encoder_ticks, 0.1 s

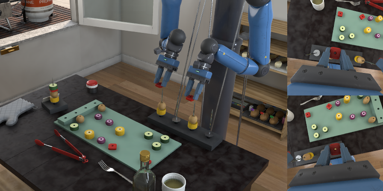R joints -43 -14 137 -21 -102 -141, 356 -65 214, 47 -3 -88, -7 -100 0, 34. L joints -29 -19 141 -13 -97 -156, 366 113 215, 47 -1 -88, -2 -100 1, 34. Torso joints 725. Base. Camera 1609 834 993, -69 -54 -48, -63 77 2
1561,1885,3610,1814,887,443,34,1720,1836,3652,1905,946,269,34,725,0,0,2048

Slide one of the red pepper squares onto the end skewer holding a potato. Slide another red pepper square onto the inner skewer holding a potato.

1540,1870,3611,1823,899,436,31,1713,1789,3670,1900,971,283,30,725,0,0,2048
